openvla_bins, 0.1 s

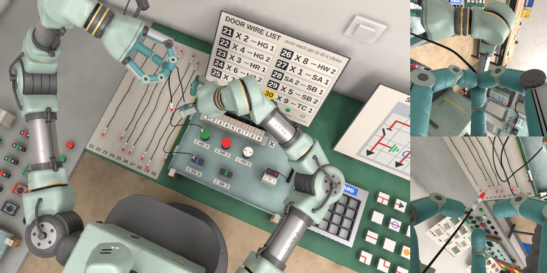R -36 -95 947, -53 -2 85, 3 100 4, 36, tips 0 -26 132, 22 13 133, -22 13 133. L -69 -138 699, 78 47 41, 62 -53 -57, 0, tips 0 5 133, 6 -5 134, -9 -5 130. Base. Camera 1196, 0 -27 -96

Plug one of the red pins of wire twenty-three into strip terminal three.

124 128 133 129 128 128 54 128 128 128 127 127 128 129 127 128 128 128 128 128 128 128 1 128 128 128 128 128 128 128 128 128 128 128 128
